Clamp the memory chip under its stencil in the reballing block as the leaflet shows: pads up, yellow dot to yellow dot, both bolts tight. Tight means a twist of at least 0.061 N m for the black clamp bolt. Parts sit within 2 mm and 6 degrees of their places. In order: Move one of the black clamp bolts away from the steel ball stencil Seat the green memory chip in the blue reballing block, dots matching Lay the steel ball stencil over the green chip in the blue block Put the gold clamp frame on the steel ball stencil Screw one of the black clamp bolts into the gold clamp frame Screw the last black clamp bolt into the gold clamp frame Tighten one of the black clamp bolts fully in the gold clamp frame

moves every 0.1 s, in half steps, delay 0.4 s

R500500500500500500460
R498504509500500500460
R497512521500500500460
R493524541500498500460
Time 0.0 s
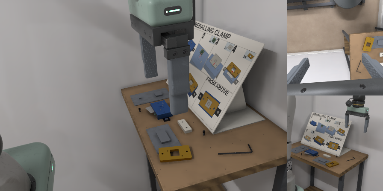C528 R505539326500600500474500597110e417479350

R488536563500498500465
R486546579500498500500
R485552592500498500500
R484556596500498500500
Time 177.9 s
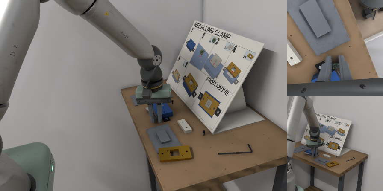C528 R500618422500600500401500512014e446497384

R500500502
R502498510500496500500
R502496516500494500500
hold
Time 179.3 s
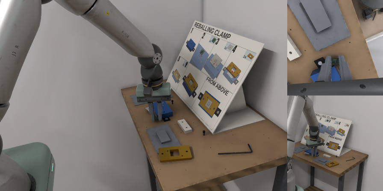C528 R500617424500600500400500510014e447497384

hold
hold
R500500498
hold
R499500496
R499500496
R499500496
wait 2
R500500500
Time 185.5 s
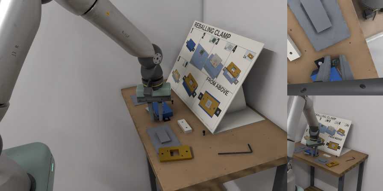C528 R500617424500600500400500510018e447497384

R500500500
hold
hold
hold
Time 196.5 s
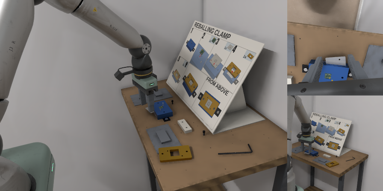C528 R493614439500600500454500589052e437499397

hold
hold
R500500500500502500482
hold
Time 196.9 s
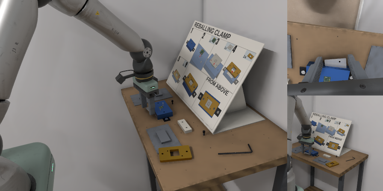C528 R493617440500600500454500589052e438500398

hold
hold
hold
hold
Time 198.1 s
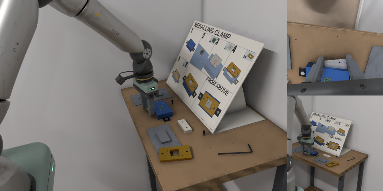C528 R493618440501600500455500589045e438500398

hold
hold
hold
hold
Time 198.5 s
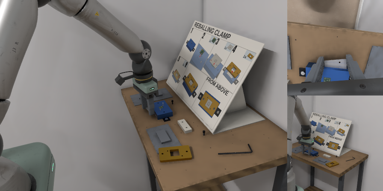C528 R493618440502600501455500589045e437500398

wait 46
R487500497
hold
hold
hold
hold
hold
hold
hold
hold
R489500497
hold
hold
hold
hold
hold
hold
R487500497
hold
hold
hold
R487500497499500504500
hold
hold
hold
hold
hold
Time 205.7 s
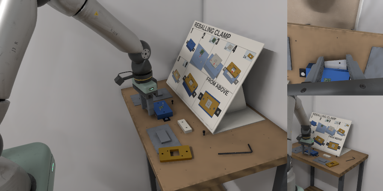C528 R493618439502600501455500589045e437500397

hold
hold
hold
hold
hold
hold
hold
hold
hold
hold
hold
hold
hold
hold
hold
hold
hold
hold
hold
hold
hold
hold
hold
hold
hold
hold
hold
hold
hold
hold
hold
hold
hold
hold
hold
hold
hold
hold
hold
hold
hold
hold
hold
hold
hold
hold
hold
hold
hold
hold
hold
R487500497
hold
hold
hold
hold
hold
hold
hold
hold
hold
hold
hold
hold
hold
hold
R487500497
hold
hold
hold
hold
hold
hold
hold
hold
hold
hold
hold
hold
hold
hold
hold
hold
hold
hold
hold
hold
hold
hold
hold
hold
hold
hold
hold
hold
hold
hold
hold
hold
hold
hold
hold
hold
hold
hold
hold
hold
hold
hold
hold
hold
hold
hold
hold
hold
hold
hold
hold
hold
hold
R487500497
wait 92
R487500497
hold
hold
hold
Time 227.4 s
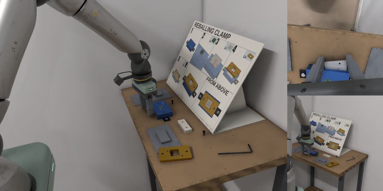C528 R492618439501600501455500589045e437499397

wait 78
R487500497
hold
hold
hold
hold
hold
hold
hold
hold
hold
hold
hold
hold
hold
hold
hold
hold
hold
hold
hold
hold
hold
hold
hold
hold
hold
hold
hold
hold
hold
hold
hold
hold
hold
hold
hold
hold
hold
hold
hold
hold
hold
hold
hold
hold
hold
hold
hold
hold
hold
hold
hold
hold
hold
hold
hold
hold
hold
hold
R489500497
hold
hold
hold
R488500495
hold
hold
hold
hold
hold
hold
hold
hold
hold
hold
hold
hold
hold
hold
hold
hold
hold
hold
hold
hold
hold
hold
hold
hold
hold
hold
hold
hold
hold
hold
hold
hold
hold
hold
hold
hold
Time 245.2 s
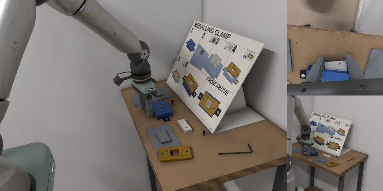C528 R492618439501600501455500589045e436499397

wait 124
R490500494
hold
hold
hold
hold
hold
hold
hold
hold
hold
hold
hold
hold
hold
hold
hold
hold
hold
hold
hold
hold
hold
hold
hold
hold
hold
hold
hold
hold
hold
hold
hold
hold
hold
hold
hold
hold
hold
hold
hold
hold
hold
hold
hold
hold
hold
hold
hold
hold
hold
hold
hold
hold
hold
hold
hold
hold
hold
hold
R490500494
hold
hold
hold
hold
hold
hold
hold
hold
hold
hold
hold
hold
hold
hold
hold
hold
hold
hold
hold
hold
hold
hold
hold
hold
hold
hold
hold
hold
hold
hold
hold
hold
hold
hold
hold
hold
hold
hold
hold
hold
hold
hold
hold
hold
hold
hold
hold
hold
hold
hold
hold
hold
hold
hold
hold
hold
hold
hold
hold
hold
hold
hold
hold
hold
hold
hold
hold
hold
hold
hold
hold
hold
hold
R490500494
hold
hold
hold
hold
hold
hold
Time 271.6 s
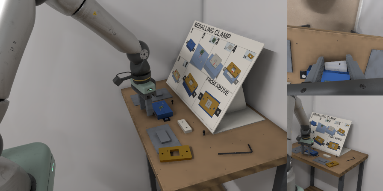C528 R491618438501600501455500589045e436499397

hold
hold
hold
hold
hold
hold
hold
hold
hold
hold
hold
hold
hold
hold
hold
hold
hold
hold
hold
hold
hold
hold
hold
hold
hold
hold
hold
hold
hold
hold
hold
hold
hold
hold
hold
hold
hold
hold
hold
hold
hold
hold
hold
hold
hold
hold
hold
hold
hold
hold
hold
hold
hold
hold
hold
hold
hold
hold
hold
hold
hold
hold
hold
R490500494
hold
hold
hold
hold
hold
hold
hold
hold
hold
hold
hold
hold
hold
hold
hold
hold
hold
hold
hold
hold
hold
hold
hold
hold
hold
hold
hold
hold
hold
hold
hold
hold
hold
hold
hold
hold
hold
hold
hold
hold
hold
hold
hold
hold
hold
hold
hold
hold
hold
hold
hold
hold
hold
hold
hold
hold
hold
hold
hold
hold
hold
hold
hold
hold
hold
hold
hold
hold
hold
hold
hold
R490500494
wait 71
R490500494
hold
hold
hold
hold
hold
hold
hold
hold
hold
hold
hold
hold
hold
hold
hold
hold
hold
hold
hold
hold
hold
hold
hold
hold
hold
hold
hold
hold
hold
hold
hold
hold
hold
hold
hold
hold
hold
hold
hold
hold
hold
hold
hold
hold
hold
hold
hold
hold
hold
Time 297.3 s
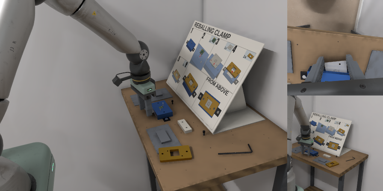C528 R491618438501600501455500589045e436499396

hold
hold
hold
hold
hold
hold
hold
hold
hold
hold
hold
hold
hold
hold
hold
hold
hold
hold
hold
hold
R490500494
hold
hold
hold
hold
hold
hold
hold
hold
hold
hold
hold
hold
hold
hold
hold
hold
hold
hold
hold
hold
hold
hold
hold
hold
hold
hold
hold
hold
hold
hold
hold
hold
hold
hold
hold
hold
hold
hold
hold
hold
hold
hold
hold
hold
hold
hold
hold
hold
hold
hold
hold
hold
hold
hold
hold
hold
hold
hold
hold
hold
hold
hold
hold
hold
hold
hold
hold
hold
hold
hold
hold
R490500494
hold
hold
hold
hold
hold
hold
hold
hold
hold
hold
hold
hold
hold
hold
hold
hold
hold
hold
hold
hold
hold
hold
hold
hold
hold
hold
hold
hold
hold
hold
hold
hold
hold
hold
hold
hold
hold
hold
hold
hold
hold
hold
hold
hold
hold
hold
hold
hold
hold
hold
hold
hold
hold
hold
hold
hold
hold
hold
hold
hold
hold
R490500494
hold
hold
hold
hold
hold
hold
hold
hold
hold
hold
hold
hold
hold
hold
hold
hold
hold
hold
hold
R488500495
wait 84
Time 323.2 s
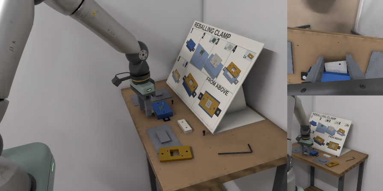C528 R490618438501600501455500589045e436498396

hold
hold
hold
hold
hold
hold
hold
hold
hold
hold
hold
hold
hold
hold
hold
hold
hold
hold
hold
hold
hold
hold
hold
hold
hold
hold
hold
hold
hold
hold
hold
hold
hold
hold
hold
hold
hold
hold
hold
hold
hold
hold
hold
hold
hold
hold
hold
hold
hold
hold
hold
hold
hold
hold
hold
hold
hold
hold
hold
hold
hold
hold
hold
hold
hold
hold
hold
hold
hold
hold
hold
hold
hold
hold
hold
hold
hold
hold
hold
hold
hold
hold
hold
hold
hold
hold
hold
hold
hold
hold
R488500495
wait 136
R488500495
hold
hold
hold
hold
hold
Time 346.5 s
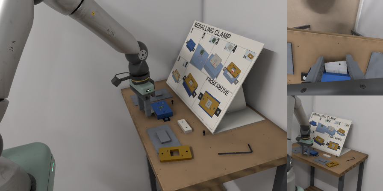C528 R490618438501600501455500589045e436498396

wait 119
R488500495
hold
hold
hold
hold
hold
hold
hold
hold
hold
hold
hold
hold
hold
hold
hold
hold
hold
hold
hold
hold
hold
hold
hold
hold
hold
hold
hold
hold
hold
hold
hold
hold
hold
hold
hold
hold
hold
hold
hold
hold
hold
hold
hold
hold
hold
hold
hold
hold
hold
hold
hold
hold
hold
hold
hold
hold
hold
hold
hold
hold
hold
hold
hold
hold
hold
hold
hold
hold
hold
hold
hold
hold
hold
hold
hold
hold
hold
hold
hold
hold
hold
hold
hold
R488500495
hold
hold
hold
hold
hold
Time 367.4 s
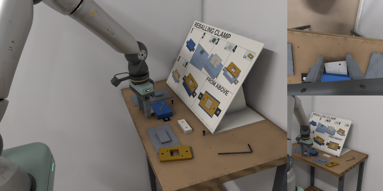C528 R490618437501600501455500589045e435498396

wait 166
R488500495
hold
hold
hold
hold
hold
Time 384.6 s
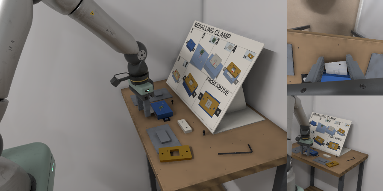C528 R489618437501600501455500589045e435498396

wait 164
R491502496
hold
hold
hold
hold
hold
hold
hold
hold
hold
hold
hold
hold
hold
hold
hold
hold
hold
hold
hold
hold
hold
hold
hold
hold
hold
hold
hold
R489500497
hold
hold
hold
hold
hold
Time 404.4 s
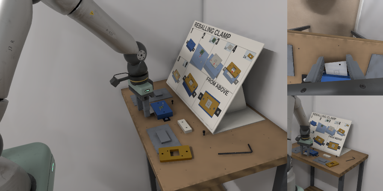C528 R489618437501600501455500589045e435498396

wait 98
R491502496
hold
hold
hold
hold
hold
hold
hold
hold
hold
hold
hold
hold
hold
hold
hold
hold
hold
hold
hold
hold
hold
hold
hold
hold
hold
hold
hold
hold
hold
hold
hold
hold
hold
R491500496
hold
hold
hold
hold
hold
hold
hold
hold
hold
hold
hold
hold
hold
hold
hold
hold
hold
hold
hold
hold
hold
hold
hold
hold
hold
hold
hold
hold
hold
hold
hold
hold
hold
hold
hold
R491502496
hold
hold
hold
hold
hold
hold
hold
hold
hold
hold
hold
hold
hold
hold
hold
hold
hold
hold
hold
hold
hold
hold
hold
hold
hold
hold
hold
hold
R489500497
hold
hold
hold
hold
hold
hold
hold
hold
hold
hold
hold
hold
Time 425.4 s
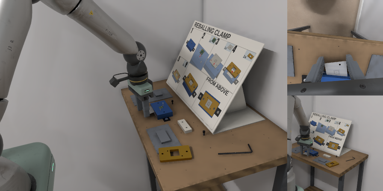C528 R489618437501600501455500589045e435497396

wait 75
R488502495
hold
hold
hold
hold
hold
hold
hold
hold
hold
hold
hold
hold
hold
hold
hold
hold
hold
hold
hold
hold
hold
hold
hold
hold
hold
hold
hold
hold
hold
hold
hold
hold
hold
hold
hold
hold
hold
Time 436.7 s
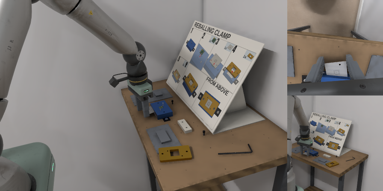C528 R488618437501600501455500589045e435497395

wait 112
R488500495
hold
hold
hold
hold
hold
hold
hold
hold
hold
hold
hold
hold
hold
hold
hold
hold
hold
hold
hold
hold
hold
hold
hold
hold
hold
hold
hold
hold
hold
hold
hold
hold
hold
hold
hold
hold
hold
hold
hold
hold
hold
hold
hold
hold
hold
hold
hold
hold
hold
hold
hold
hold
hold
hold
hold
hold
hold
hold
hold
hold
hold
hold
hold
hold
hold
hold
hold
hold
hold
hold
hold
hold
hold
hold
hold
hold
hold
hold
hold
hold
hold
hold
hold
hold
hold
hold
hold
hold
hold
hold
hold
hold
hold
hold
hold
hold
hold
hold
hold
hold
hold
hold
hold
hold
hold
hold
hold
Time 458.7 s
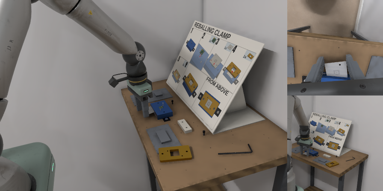C528 R488618436501600501455500589045e435497395

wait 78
R489502497
hold
hold
hold
hold
hold
hold
hold
hold
hold
hold
hold
hold
hold
hold
hold
hold
hold
hold
hold
hold
hold
hold
hold
hold
hold
hold
hold
hold
hold
hold
hold
hold
hold
hold
hold
hold
hold
hold
hold
hold
hold
hold
hold
hold
hold
hold
hold
hold
hold
hold
hold
hold
hold
hold
hold
hold
R488500495
hold
hold
hold
hold
hold
hold
hold
hold
hold
hold
hold
hold
hold
hold
hold
hold
hold
hold
hold
hold
hold
hold
hold
hold
hold
R493502496
R495502497
R498502499
R500502500
hold
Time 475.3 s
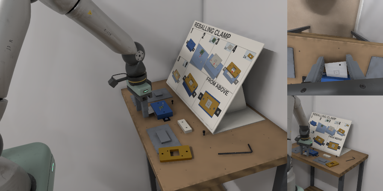C528 R488618436501600501455500589045e434497395

R500502500498500500514
R500502500500500500507
hold
hold
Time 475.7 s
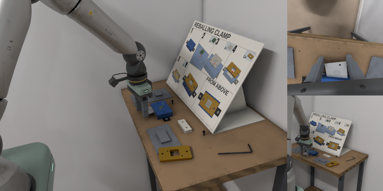C528 R488618436500600500455500589045e435497395

R502498501
R510498506498498500500
R519500510498496500500
R524500513500496500500
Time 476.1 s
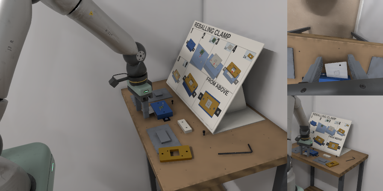C528 R488618436500600501455500589052e435497396

R521500511502496500500
R512500505
hold
R500500500
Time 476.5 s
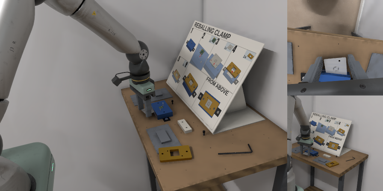C528 R490618438500600500453500588052e436499397

R500500500500500500482
hold
hold
hold
hold
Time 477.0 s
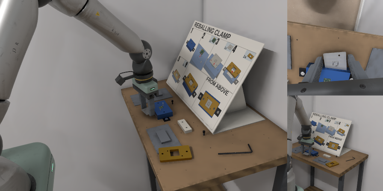C528 R493618439500600500452500588052e438500397

hold
hold
R498500499
R496500499
R493500498
hold
R491500496
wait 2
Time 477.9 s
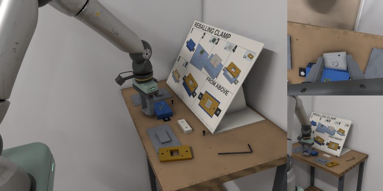C528 R493618439500600501452500588045e438500397

hold
hold
hold
hold
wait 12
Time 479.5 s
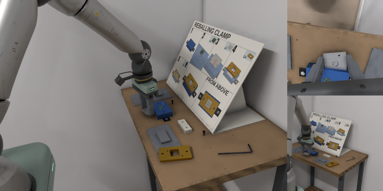C528 R492618439501600501452500588045e438499397

hold
hold
hold
R491500496
hold
hold
hold
hold
hold
hold
hold
hold
hold
hold
hold
hold
hold
hold
hold
hold
hold
hold
hold
hold
hold
hold
hold
hold
hold
hold
hold
R491500496
hold
hold
hold
hold
hold
hold
hold
hold
hold
hold
hold
hold
hold
hold
hold
hold
hold
hold
hold
hold
hold
R489500497
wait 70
R489500497
hold
hold
hold
hold
hold
hold
hold
hold
hold
hold
hold
hold
hold
hold
hold
hold
hold
hold
hold
hold
hold
hold
hold
hold
hold
hold
hold
hold
hold
hold
hold
hold
hold
hold
R488500495
hold
hold
hold
hold
hold
hold
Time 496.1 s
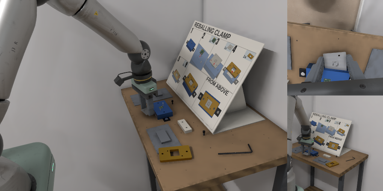C528 R492618439502600501452500588045e437499397

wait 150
R489500497
hold
hold
hold
hold
hold
hold
hold
hold
hold
hold
hold
hold
hold
hold
hold
hold
hold
hold
hold
hold
hold
hold
hold
hold
hold
hold
hold
hold
hold
hold
hold
hold
hold
hold
hold
hold
hold
hold
hold
hold
hold
hold
hold
hold
hold
hold
hold
hold
hold
hold
hold
hold
hold
hold
hold
hold
hold
hold
hold
hold
hold
hold
hold
hold
hold
hold
hold
hold
hold
hold
hold
hold
hold
hold
hold
hold
hold
hold
hold
hold
hold
hold
hold
hold
hold
hold
hold
hold
hold
R488500495
hold
hold
hold
hold
hold
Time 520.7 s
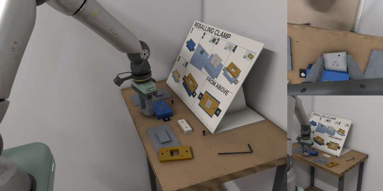C528 R492618439502600501452500588045e437499396

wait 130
R488500495
hold
hold
hold
hold
hold
hold
hold
hold
hold
hold
hold
hold
hold
hold
hold
hold
hold
hold
hold
hold
hold
hold
hold
hold
hold
hold
hold
hold
hold
hold
hold
hold
hold
hold
hold
hold
hold
hold
hold
hold
hold
hold
hold
hold
hold
hold
hold
hold
hold
hold
hold
hold
hold
hold
hold
hold
hold
hold
hold
hold
hold
hold
hold
hold
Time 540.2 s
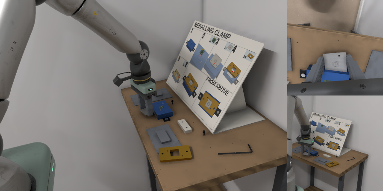C528 R491618438502600501452500588045e437499396

hold
hold
hold
hold
hold
hold
hold
hold
hold
hold
hold
hold
hold
hold
hold
hold
hold
hold
hold
hold
hold
hold
hold
hold
hold
hold
hold
hold
hold
hold
hold
hold
hold
hold
hold
hold
hold
hold
hold
hold
hold
hold
hold
hold
hold
hold
hold
hold
hold
hold
hold
hold
hold
hold
hold
hold
hold
hold
hold
hold
hold
hold
hold
hold
hold
hold
hold
hold
hold
hold
hold
hold
hold
hold
hold
hold
hold
hold
hold
hold
hold
hold
hold
hold
hold
hold
hold
hold
hold
hold
hold
hold
hold
R489500497
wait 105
R491500496
hold
hold
hold
hold
hold
hold
hold
hold
hold
hold
hold
hold
hold
hold
hold
hold
hold
hold
hold
hold
hold
hold
hold
hold
hold
hold
hold
hold
R491500496
hold
hold
hold
hold
hold
hold
hold
hold
hold
hold
hold
hold
hold
hold
hold
hold
hold
hold
hold
hold
R489500497
hold
hold
hold
hold
hold
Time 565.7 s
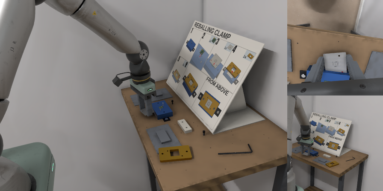C528 R491618438501600501452500588045e436498396

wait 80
R489500497
hold
hold
hold
hold
hold
hold
hold
hold
hold
hold
hold
hold
hold
hold
hold
hold
hold
hold
hold
hold
hold
hold
hold
hold
hold
hold
hold
hold
hold
hold
hold
hold
hold
hold
hold
hold
hold
hold
hold
hold
hold
hold
hold
hold
hold
hold
hold
hold
hold
hold
hold
hold
hold
hold
hold
hold
hold
hold
hold
R488500495
hold
hold
hold
hold
hold
hold
hold
hold
hold
hold
hold
hold
hold
hold
hold
hold
hold
hold
hold
hold
hold
hold
hold
hold
hold
hold
hold
hold
hold
hold
hold
hold
hold
hold
hold
hold
hold
hold
hold
hold
hold
hold
hold
hold
hold
hold
hold
hold
hold
hold
hold
hold
hold
hold
hold
hold
hold
hold
hold
hold
hold
hold
hold
hold
hold
hold
hold
hold
hold
hold
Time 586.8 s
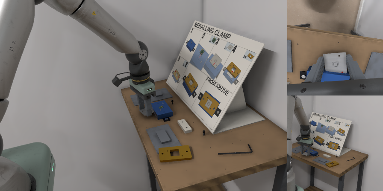C528 R490618438502600501452500588045e436498396

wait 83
R491500496
hold
hold
hold
hold
hold
hold
hold
hold
hold
hold
hold
hold
hold
hold
hold
hold
hold
hold
hold
hold
hold
hold
hold
hold
hold
R491500496
hold
hold
hold
hold
hold
hold
hold
hold
hold
hold
hold
hold
hold
hold
hold
hold
hold
hold
hold
hold
hold
hold
hold
hold
hold
R491500496
hold
hold
hold
hold
hold
hold
hold
hold
hold
hold
hold
hold
hold
hold
hold
hold
hold
hold
hold
hold
hold
hold
hold
hold
hold
R491500496
hold
hold
hold
hold
hold
hold
hold
hold
hold
hold
hold
hold
hold
hold
hold
hold
hold
hold
hold
hold
hold
hold
hold
hold
hold
hold
R491500496
hold
hold
hold
hold
hold
hold
hold
hold
hold
hold
hold
hold
hold
hold
hold
hold
hold
hold
hold
hold
hold
hold
hold
hold
hold
hold
R491500496
hold
hold
hold
hold
hold
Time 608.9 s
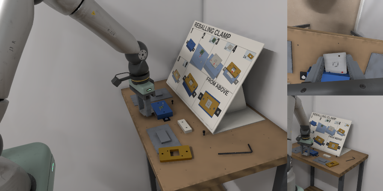C528 R490618438502600501452500588045e436498396

hold
hold
hold
hold
hold
hold
hold
hold
hold
hold
R489500497
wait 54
R491500496
hold
hold
hold
hold
hold
hold
hold
hold
hold
hold
hold
hold
hold
hold
R489500497
hold
hold
hold
hold
hold
hold
hold
hold
hold
hold
hold
hold
hold
hold
hold
hold
hold
hold
hold
hold
hold
hold
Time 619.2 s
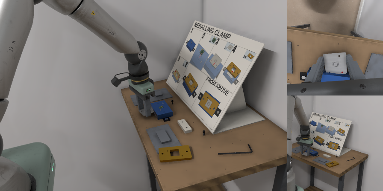C528 R490618438502600501452500588045e436498396

hold
hold
hold
hold
hold
hold
hold
hold
hold
hold
hold
hold
hold
hold
hold
hold
hold
hold
hold
hold
hold
R491500496
hold
hold
hold
hold
hold
hold
hold
hold
hold
hold
hold
hold
hold
hold
hold
hold
hold
hold
hold
hold
R491500496
hold
hold
hold
R489500497
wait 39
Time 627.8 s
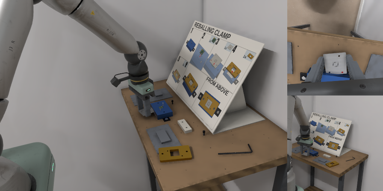C528 R489618438501600501452500588045e436498396

hold
hold
hold
hold
hold
hold
hold
hold
hold
hold
hold
hold
hold
hold
hold
hold
hold
hold
hold
hold
hold
hold
hold
hold
hold
hold
hold
hold
R489500497
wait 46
R489500497
hold
hold
hold
hold
hold
hold
hold
hold
hold
hold
hold
hold
hold
hold
hold
hold
hold
hold
hold
hold
hold
hold
hold
hold
hold
hold
hold
hold
hold
hold
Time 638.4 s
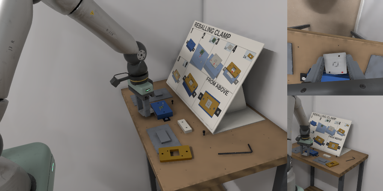C528 R489618437501600501452500588045e435498395

hold
hold
hold
hold
hold
hold
hold
R489500497
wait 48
R489500497
hold
hold
hold
hold
hold
hold
hold
hold
hold
hold
hold
hold
hold
hold
hold
hold
hold
hold
hold
hold
hold
hold
hold
hold
hold
hold
hold
hold
hold
hold
hold
hold
hold
hold
hold
hold
hold
hold
hold
hold
hold
hold
hold
R489502497
hold
hold
hold
hold
